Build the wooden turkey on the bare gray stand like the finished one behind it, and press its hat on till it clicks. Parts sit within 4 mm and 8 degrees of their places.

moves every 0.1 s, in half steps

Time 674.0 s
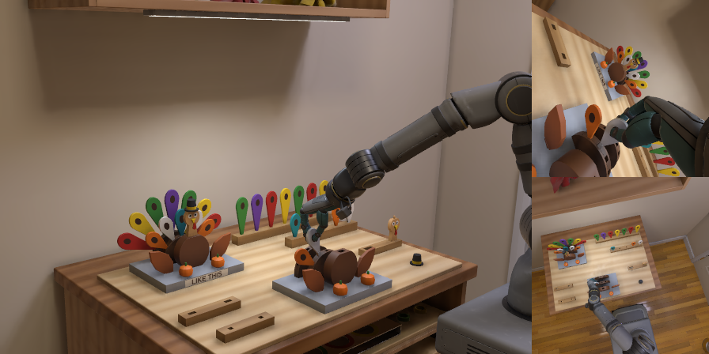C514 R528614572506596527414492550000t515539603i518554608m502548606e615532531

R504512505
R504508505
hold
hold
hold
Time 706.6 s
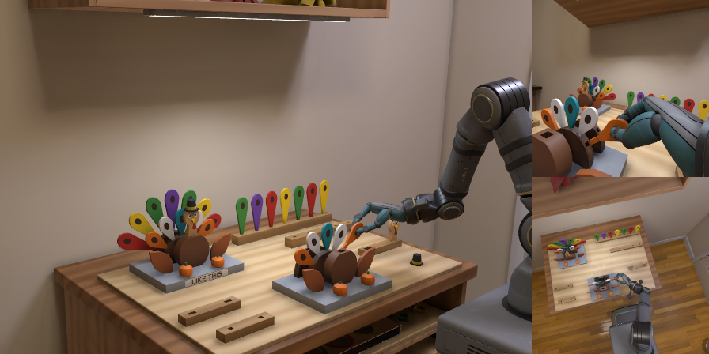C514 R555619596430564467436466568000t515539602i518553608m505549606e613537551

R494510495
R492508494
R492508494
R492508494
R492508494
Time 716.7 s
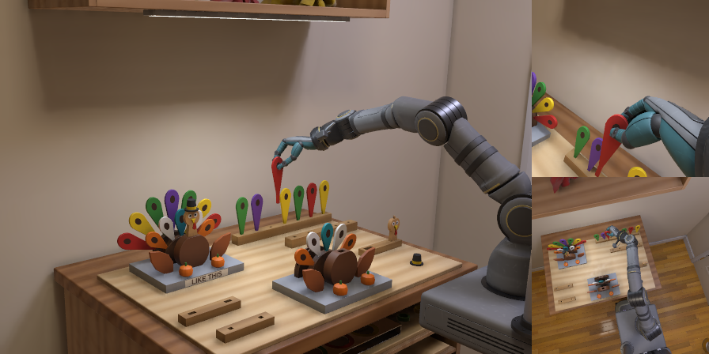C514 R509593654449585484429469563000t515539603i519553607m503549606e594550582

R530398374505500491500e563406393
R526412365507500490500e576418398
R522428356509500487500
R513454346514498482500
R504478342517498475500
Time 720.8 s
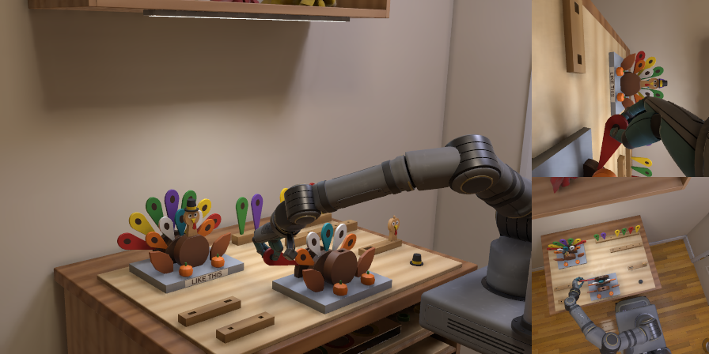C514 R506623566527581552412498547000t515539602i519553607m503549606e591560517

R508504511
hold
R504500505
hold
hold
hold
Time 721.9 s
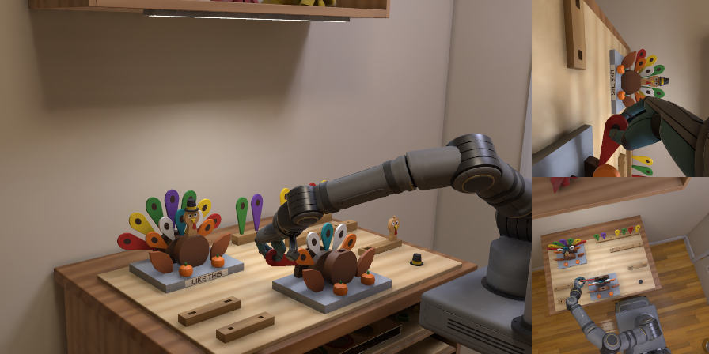C514 R507624567527581552412498547003t515536603i519554607m503550607e591560517

R500498500t500498500i500503500m500503500
R490490493t499490501i499505499m500507499
R482480482t498488502i499503499
R473470474t498489501i499501498m500504499
R469464473i500499499
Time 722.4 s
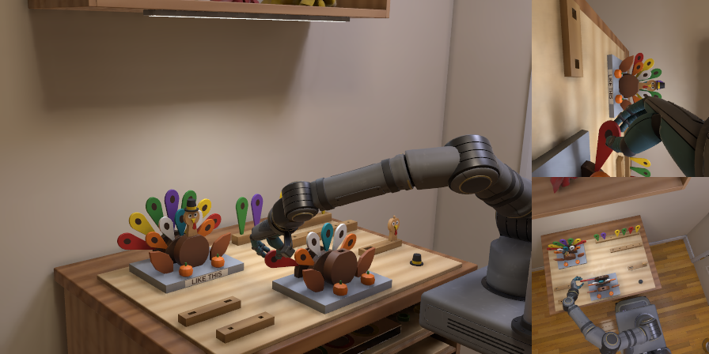C514 R503621564527581552412498548021t514524604i518558606m503558605e590560518

R471458491499500502500
R479454518495500504500t499498500i500499500
R492448563490500511500
R504444599484500517500
R513444629478500525500
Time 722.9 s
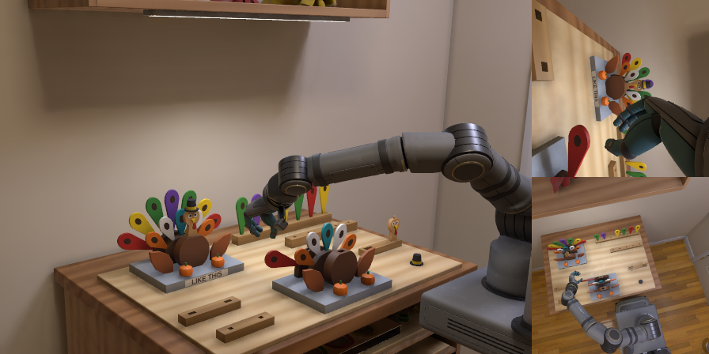C514 R500611573521586547412496548023t513522604i518557605m503558605e589556524

R521446644476500528500
R526452652475500530500
R529456655475500530500
R531462656473502529500
R532466659474502527500
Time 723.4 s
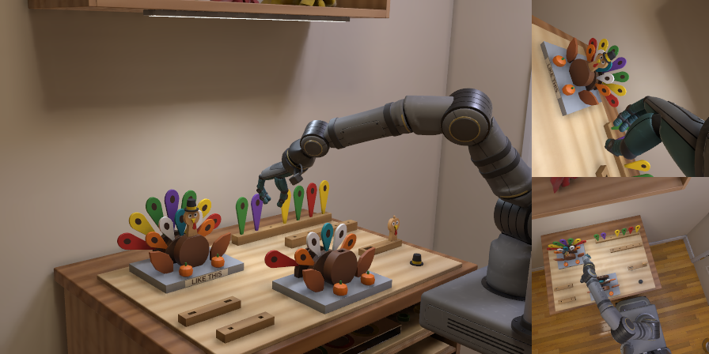C514 R505601605502596529414486550023t513522604i518557605m503558605e595542542

R532468659474500527500
R532472659475500530500
R533474660475502530500
R537478662475502530500
R536486664475502530500e516526619
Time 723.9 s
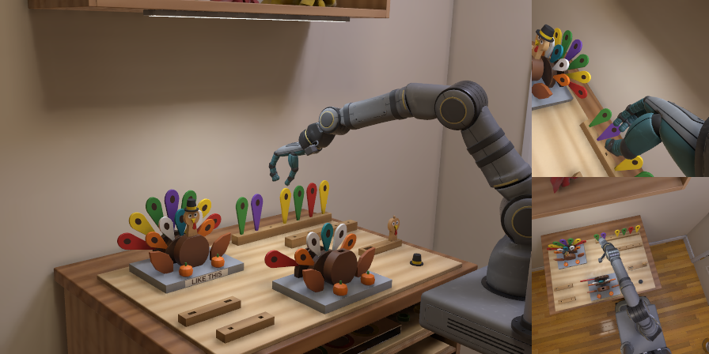C514 R511596637482598511418479554023t513522604i518557605m503558605e600540568

R536494664474500532500e511544621
R534506663474500532500
R533518660475502530500
R528536644479502527500
R522554618481502524500
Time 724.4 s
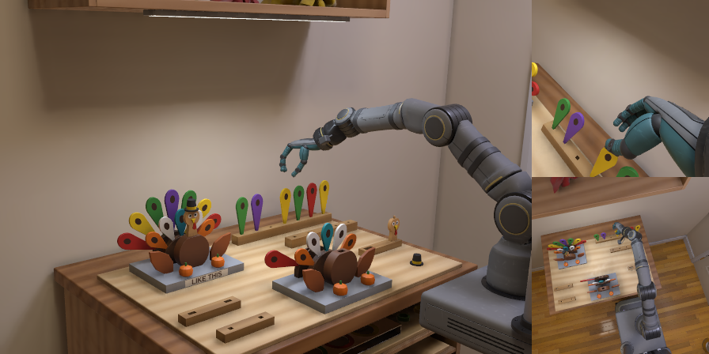C514 R516600670462592494424473559023t513522604i518557605m503558605e601554594

R511568578486500518500
R502574544492500511500
R494572515
R491566500
R492556494
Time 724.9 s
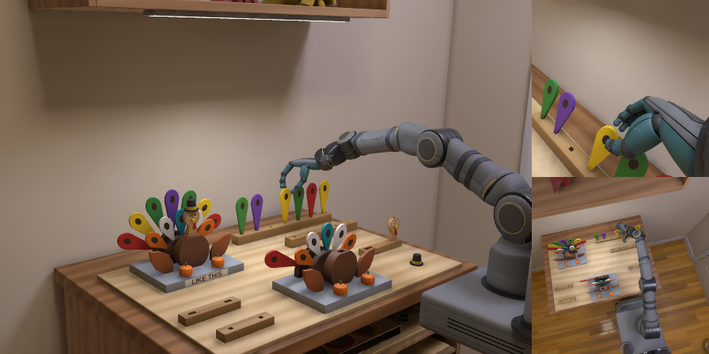C514 R516615677456589489426471560023t513522604i518557605m503558605e601569604

R493546492
R497530496
R499514497
hold
hold
hold
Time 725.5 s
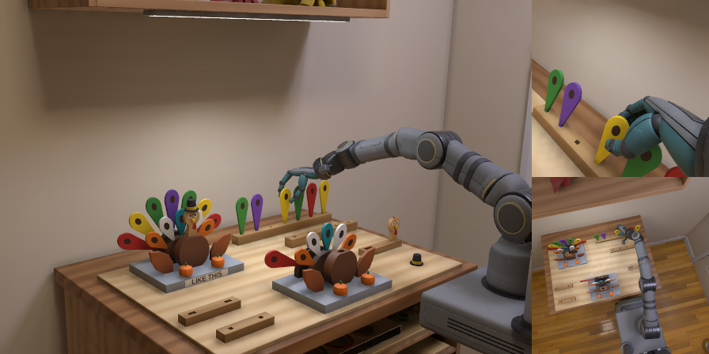C514 R515620676456589490426471560023t513522604i518557605m503558605e601570605

hold
hold
R501498498
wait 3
Rt500506500i500494500m500494500
Rt500511499i500495500m500495501
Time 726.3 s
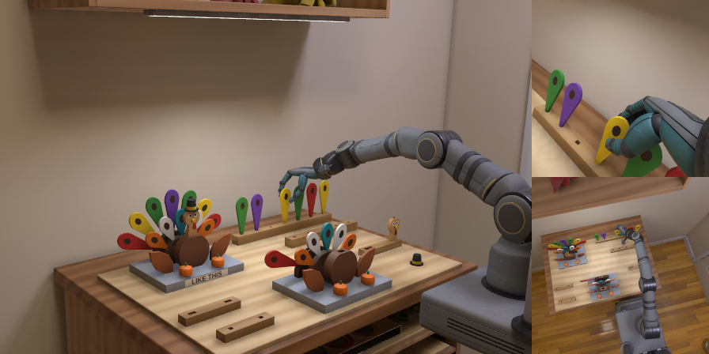C514 R515620676456589490426471560018t513524604i518554605m503555606e601570605

Rt500511499i500495500m500495501
Rt501512498i500495500m500494500
Rt502511498i500495500m500494499
Rt502510498i500495500
Rt502512497m500497499
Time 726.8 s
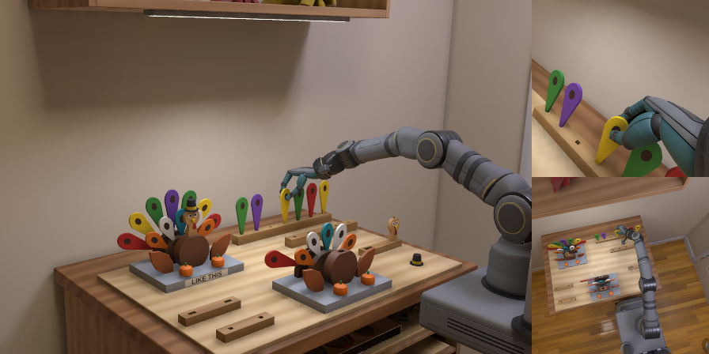C514 R515620676456589490426471560002t514536603i518551607m503549606e601570605

Rt502515495m500495498
Rt503518492i500493499m501492497
Rt503518491m501490496
Rt502517490m501490495
Rt500517491m500490495
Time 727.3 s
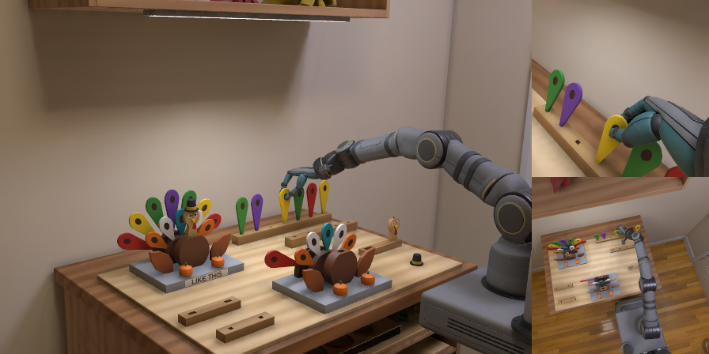C514 R516620676456589489426471560000t516538603i519553608m504548606e601570605

hold
R500496500
R500484500
R500466500
R501446498
R502430492
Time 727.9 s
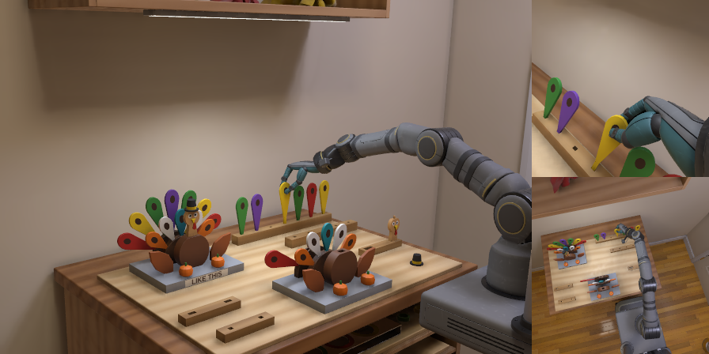C514 R515614675456589489426471560000t516538603i519553608m503547606e601568604

R506412471
R511400445
R517398412501500498500
R519406386502500496500
R521420366503500495500
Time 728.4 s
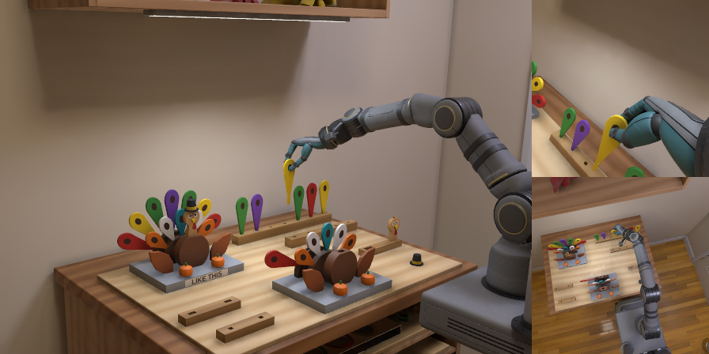C514 R518594660457590491426471560000t516538603i519553608m503547606e606549592

R519434356505500494500
R513448351506500492500
R508458346507500490500
R499470343509498487500
R492480342511498483500
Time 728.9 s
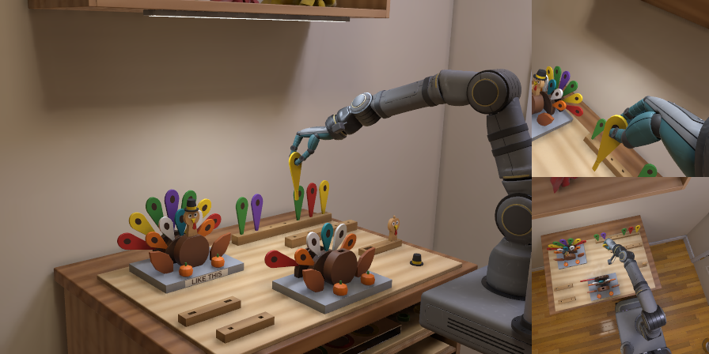C514 R520584627463593496424472559000t516538603i519553608m503547606e617532569

R483490344516498479500
R476498347519500476500
R468508350524500472500
R461518351527500469500
R453530353531500467500
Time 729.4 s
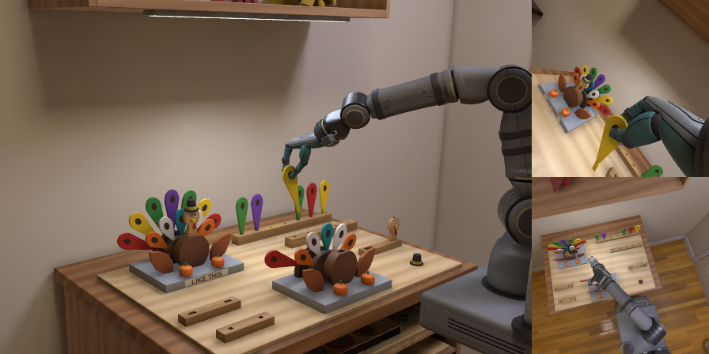C514 R515585598480598509419478555000t516538603i519553608m503547606e620530557

R448540358532502465500
R448556367532502465500
R451568377532500465500
R468578406527500471500
R487580439521500477500
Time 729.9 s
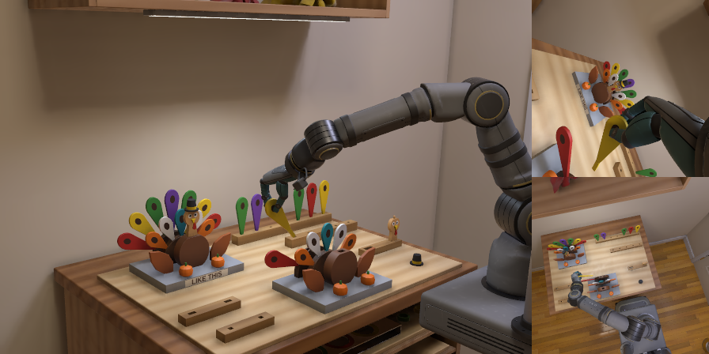C514 R505599569507594533415488551000t516538603i519553608m503547606e603536549

R505568473512500486500
R515552497506498492500
R514530507
R510514507
R504504505500500500500
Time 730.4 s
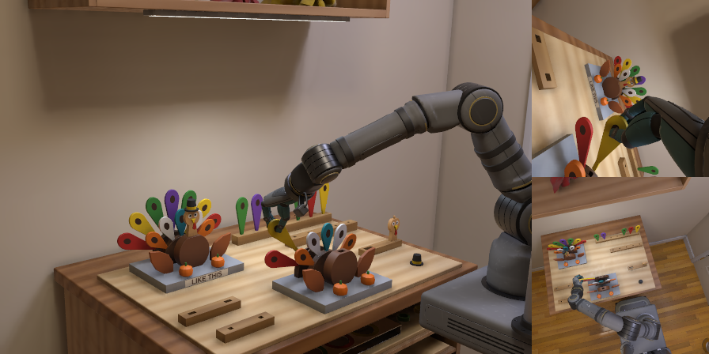C514 R507608567511592537414490550000t516538603i519553608m503547606e599538547

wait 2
R501498503
hold
R501498503496500498500
R502500505491496495500
R504500509488494493500
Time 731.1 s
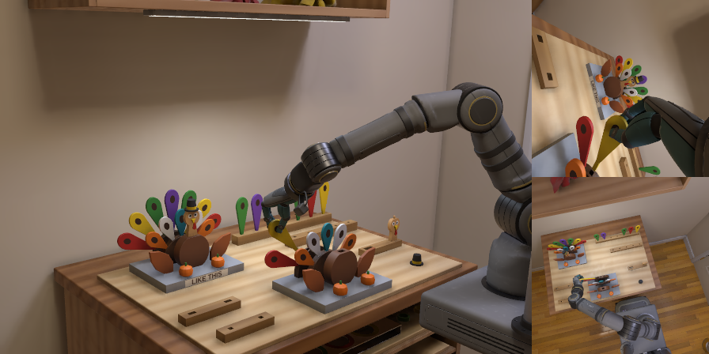C514 R508608568512593535413493549000t516538603i519553608m503547606e599538547

R506500510485492494500
R506502510487494495500
R508506511
R509508509496498498500
R510510507
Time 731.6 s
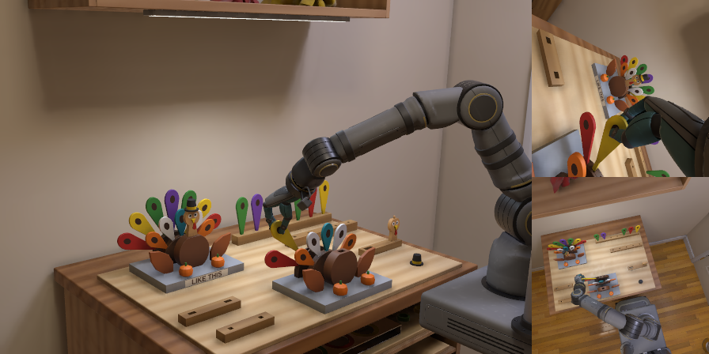C514 R509609569514595529412498547000t516538603i519553608m503547606e601537550

R510510507
R509510509
R509510509
R509508509
R509508509
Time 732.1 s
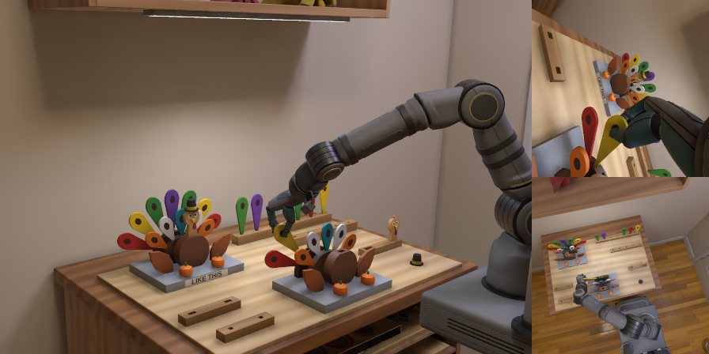C514 R511611571514595529411498546000t516538603i519553608m503547606e601537550

R509510509
R509510509
R509508509
hold
R504502505
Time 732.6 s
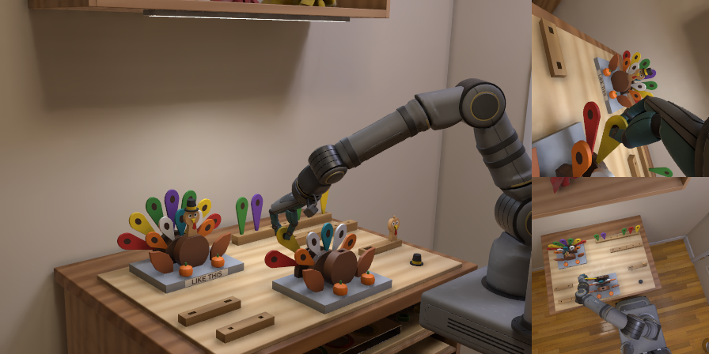C514 R512613572514595529411498546000t516538603i519553608m503547606e602536550

hold
hold
Rt501511495i500495499m500499500
Rt500503499i500499500m500499500
Rt500499500i500501500m500500499
Rt500498500i500501500m500501499
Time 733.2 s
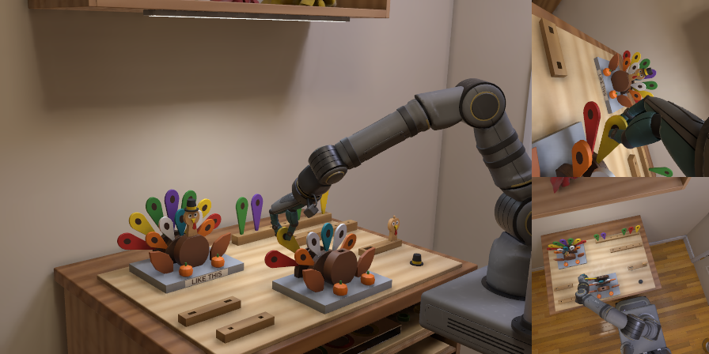C514 R512613572514595529411498546002t516536604i519554608m503548606e602536550

Rt500498500i500502500m500502500
R500496500t500498500i500503500m500502500
R494486495t499493501i499506499m500506500
R488472489t498489501i499506499m500508500
R482458484t498489501i499502498m500506500
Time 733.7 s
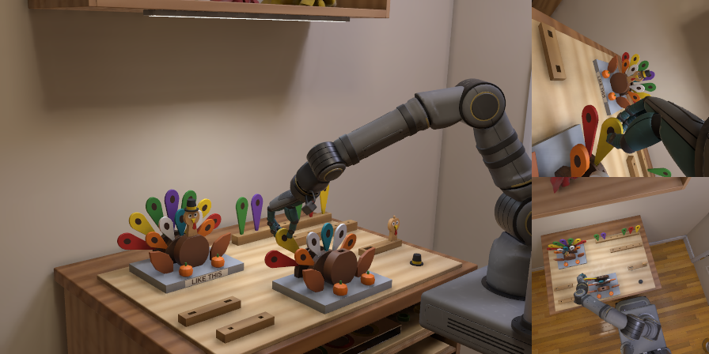C514 R511611571514595529411498546018t515527604i518560607m503556606e602537550

R480450483t498493500i499499498
R483444498498500504500t499496500i500497499
R491444525497500505500t499498500
R506442566492502511500i500499500
R518444604486502518500
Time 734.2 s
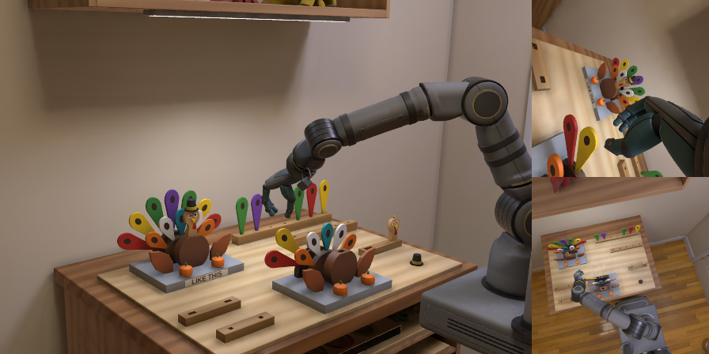C514 R508600573511595528412497547023t513522605i518557606m503558606e604536552

R521450631483504525500
R519458648481504528500
R514466654480504530500
R505474658480504530500
R490480660480504530500
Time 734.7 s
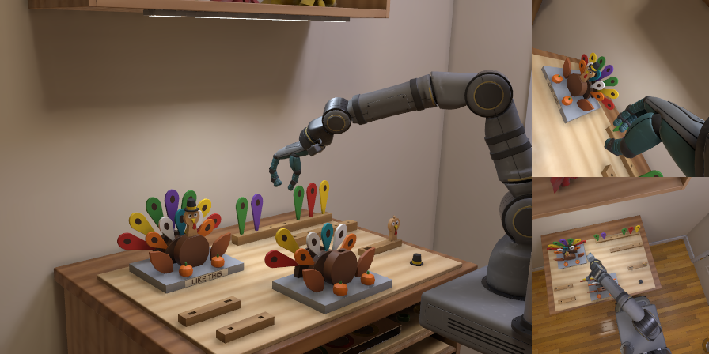C514 R511591605491599512415486551023t513522605i518557606m503558606e611533561

R478490658481504528500
R462500654481504528500
R450510650480504530500
R437524641480504530500
R428540629480504530500
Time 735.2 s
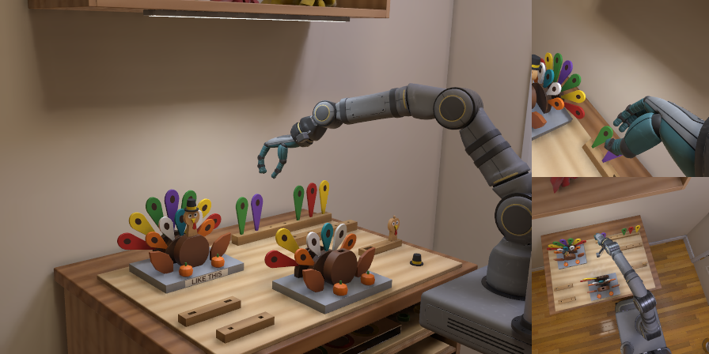C514 R500593637470596498420477556023t513522605i518557606m503558606e603543580

R425560608482504529500
R430576585484504526500
R447586553488504519500
R462588525492502511500
R476580503496500507500
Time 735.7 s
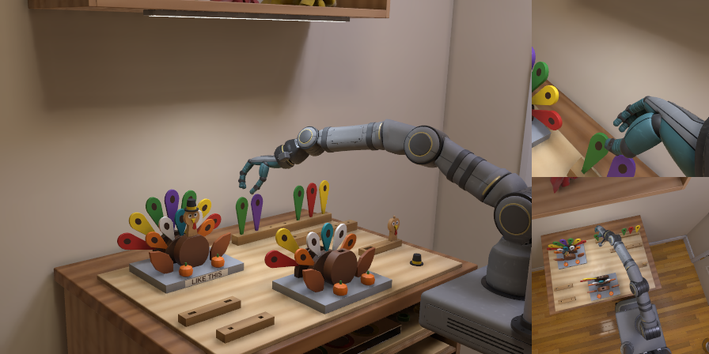C514 R488609651457590489426471561023t513522605i518557606m503558606e592567596

R483570493
R490558493
R493548492
R496530495
hold
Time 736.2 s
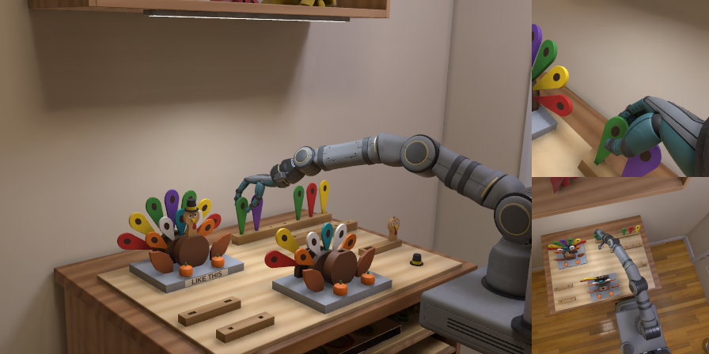C514 R485620650456589489426471560023t513522605i518557606m503558606e591573597

hold
hold
Rt500507500i500494500m500495500
Rt500513499i501495501m500495501
Rt500513498i500495500m500494500
Rt501514497i500495500m500493499
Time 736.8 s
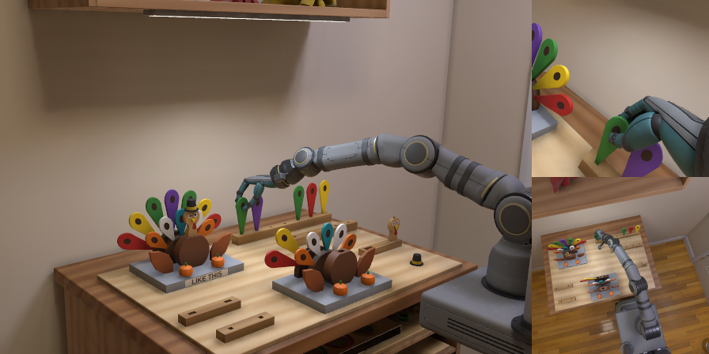C514 R485620650456589489426471560006t513534604i518552606m503552606e590573597

Ri499494500
Rt502510497
Rt503514495i500492499m501495499
Rt503518492i500490497m501493498
Rt502519491m501492498
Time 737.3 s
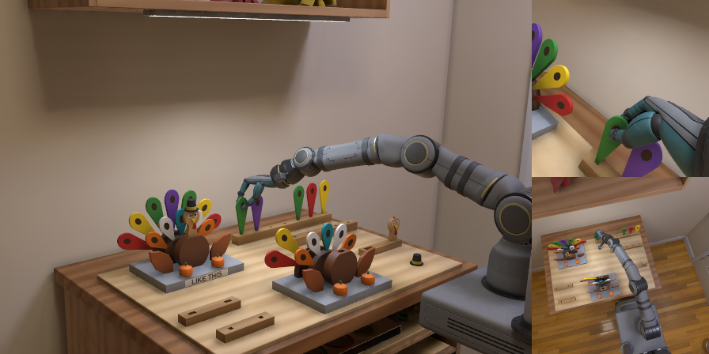C514 R485620650456589489426471560000t515536604i519551607m504548606e590573597

Rt501520490m501492497
Rt500521489m500491496
hold
hold
R500482500
R502466501
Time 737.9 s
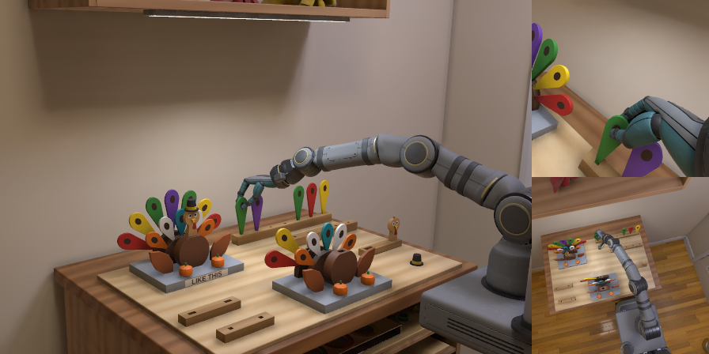C514 R485619650456589489426471560000t515537603i519552607m503548606e590573597

R503444499
R505430496
R515412481504500497500
R528400460506500492500
R545398431510500489500
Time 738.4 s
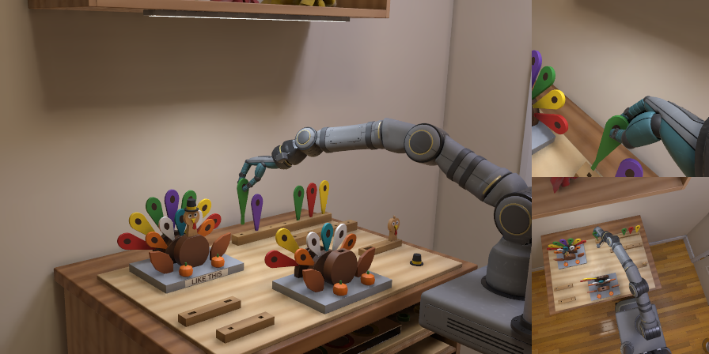C514 R487604647457590491425471560000t515537603i519552607m503548606e592563594

R560408407512500486500
R569426385513500484500
R573444374513500484500
R572462364513500484500
R567476359513500484500
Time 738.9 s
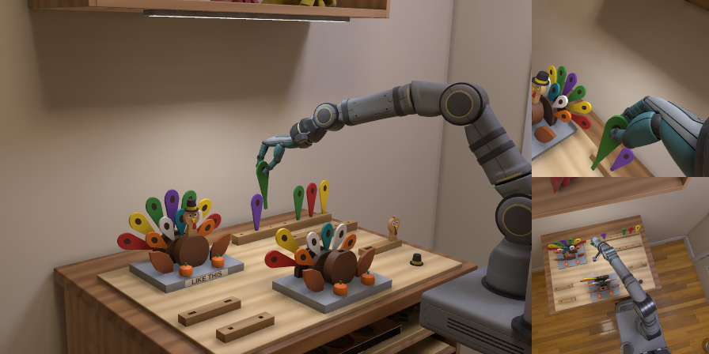C514 R501589624467594500423473557000t515538603i519552607m503548606e606538573

R558488354511500483500
R553498352511500483500
R545510350511500483500
R541522352513500484500
R535538369512500486500
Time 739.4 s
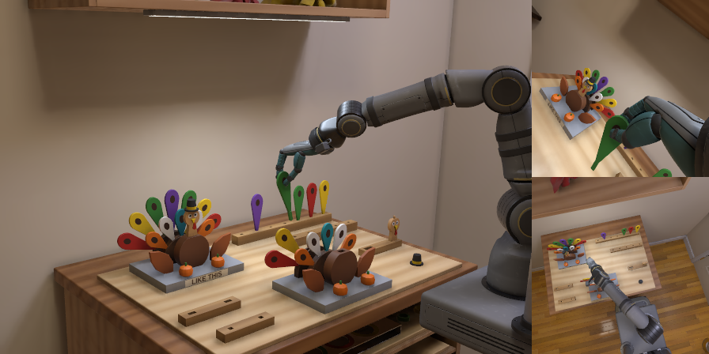C514 R512589592478597508420477555000t515538603i519552607m503548606e619530556

R530548391511500488500
R524550429
R518544462
R511528488
R505514498
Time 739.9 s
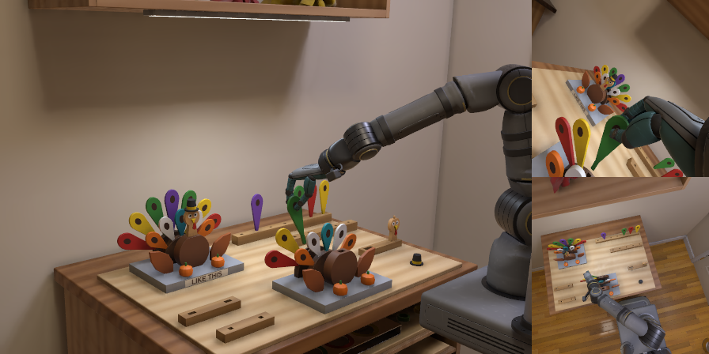C514 R517599577483598513419478554000t515538603i519552607m503548606e621529553

hold
hold
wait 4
R500500504
hold
hold
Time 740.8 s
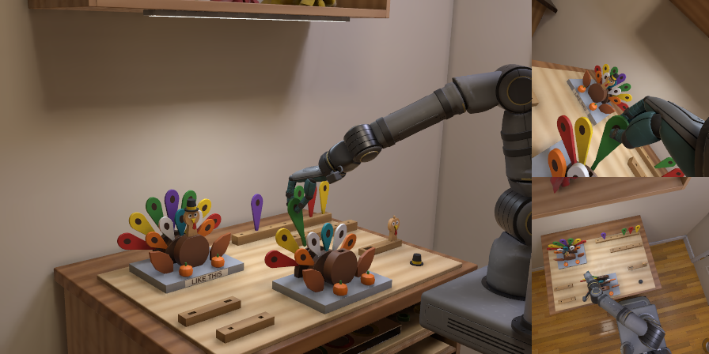C514 R517599577483598513419479554000t515538603i519552607m503548606e621529553

hold
hold
R503500504499500497500
R504504505497502496500
R506508505
R506512505
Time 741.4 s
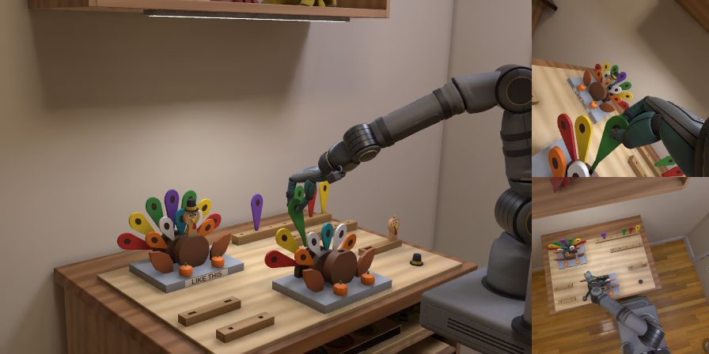C514 R518600577484598512419480555000t515538603i519552607m503548606e621529553

R506512505498500499500
R505512507
R505512507
R505512507
R506512505
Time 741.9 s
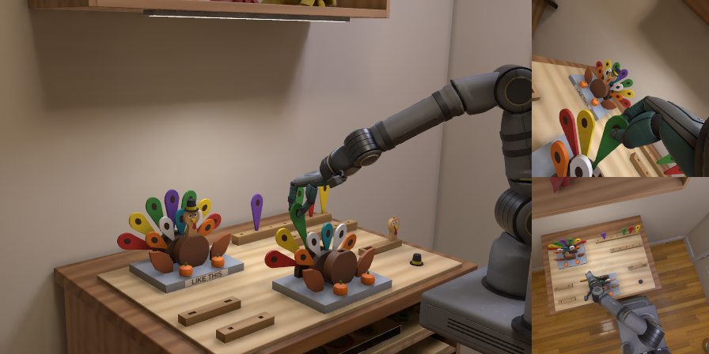C514 R519602578485598512419481555000t515538603i519552607m503548606e620529553

R506512505
R504512505
R504514505
R504514505
R506514505
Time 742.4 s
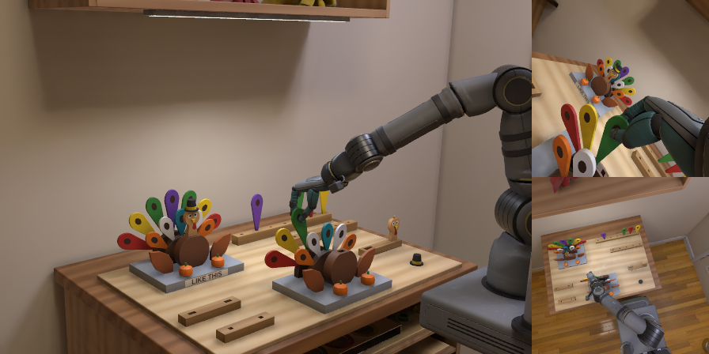C514 R520606579485598512419481555000t515538603i519552607m503548606e620530553

hold
R503504504
hold
hold
Rt500504499i499491498m500499499
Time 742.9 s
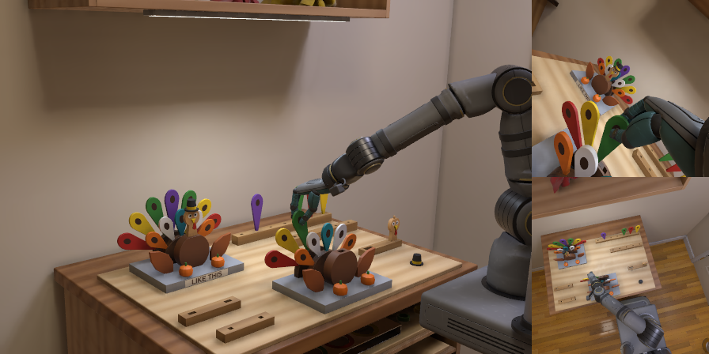C514 R520607579485598512419481555000t515537603i519552607m503548606e620530554

Rt500502499i500496499
Rt500501500i500501500m500499500
Rt500501499i500502500m500501500
Rt500500499i500502500m500501500
R501496503t500498500i500502500m500502500
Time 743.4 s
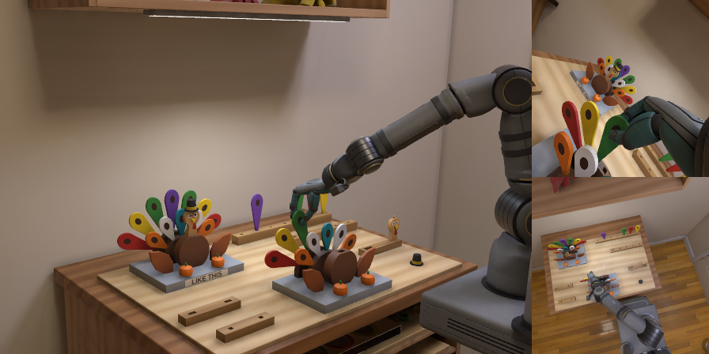C514 R520607579485598512419481555004t515535603i519554607m503550607e620530554

R498484499t500496500i500504500m500504500
R496468495t499488501i499506499m500508499
R493450492i499504498
R491440495t499491501i499501499m500504499
R486438513t499496500i500499499
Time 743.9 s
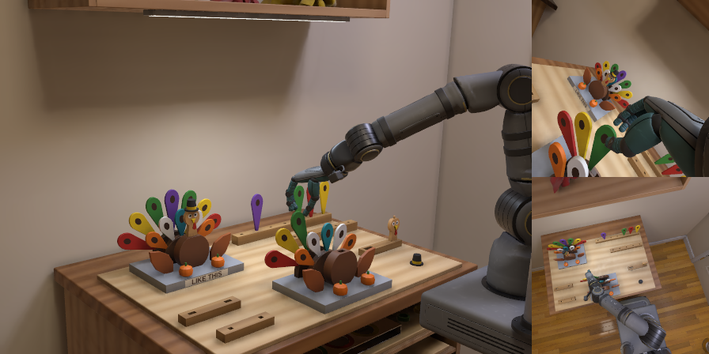C514 R519599578485598512419481555022t513523604i518558606m503558606e622529554

R480442539t499498500
R469452576
R462464611499500502500
R458480636
R458492649501500503500
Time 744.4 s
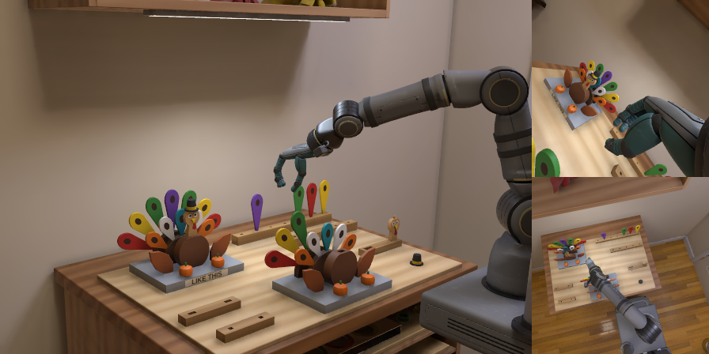C514 R512590597485598511419481555023t513522604i518557605m503558605e616531556

R459502655
R459510655
R460518653501500503500
R461526651
R462534650
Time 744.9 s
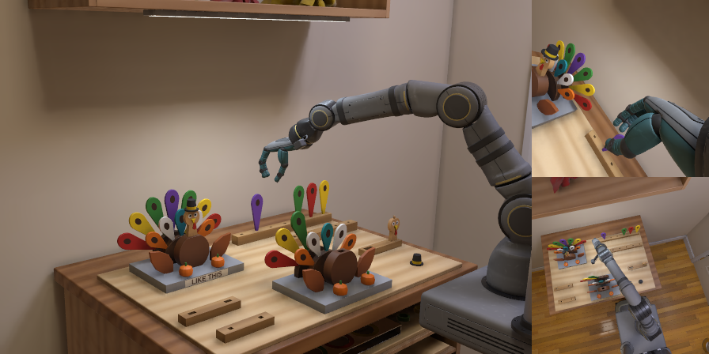C514 R503593630484598511419480555023t513522604i518557605m503558605e601540571

R463542648501498503500
R465554640
R470564626
R478570594503500504500
R486572561
